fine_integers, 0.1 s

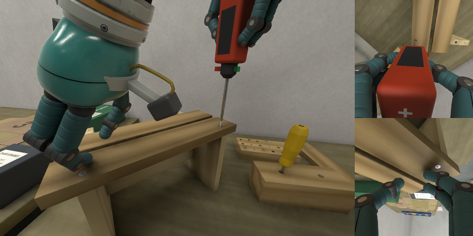R 355 121 972, 24 45 -86, -95 29 -12, 29, tips 0 -24 146, 12 22 146, -12 22 147. L 457 -96 1116, -4 -2 -100, 84 54 -5, 34, tips 0 24 143, 12 -28 146, -12 -28 146. Base. Head 0 22. Camera 199 0 1070, 93 0 -37, 0 -100 0
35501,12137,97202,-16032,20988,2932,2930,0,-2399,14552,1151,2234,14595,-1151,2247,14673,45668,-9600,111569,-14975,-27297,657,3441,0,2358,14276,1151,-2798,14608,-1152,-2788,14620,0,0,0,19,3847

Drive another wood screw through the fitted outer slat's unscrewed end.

35462,12086,96487,-16065,21007,2856,3959,0,-2421,14556,1151,4234,14995,-1151,2299,14703,45659,-9491,110169,-15019,-27148,595,1988,0,-1821,11791,1152,1232,12827,-1151,1230,12826,-1,4,0,26,3847
